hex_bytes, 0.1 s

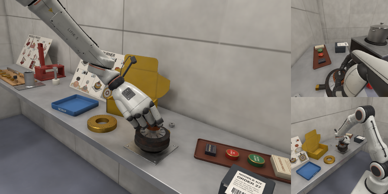R 59 373 711, 49 82 29, 51 1 -86, 18, tips 24 39 154, 24 95 156, 9 62 99, -14 57 89, -30 56 80. Camera 1285, 3 36 93, 100 -7 0

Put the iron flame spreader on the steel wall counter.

800800800800800800FA68008008008008008008007FE7E380080E7F0800800800
